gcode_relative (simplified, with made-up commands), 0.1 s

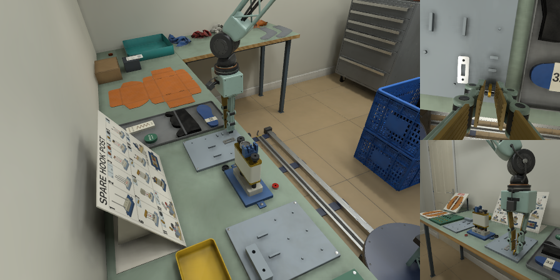R 658 -631 43, 0 0 -100, 0 -100 0, 19. Base. Camera 998 182 647, -23 -76 -61, -93 35 -8

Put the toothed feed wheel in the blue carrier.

G91 G1 X0.0 Y0.0 Z0.0 A0.0 B0.0 C0.5 S0.0
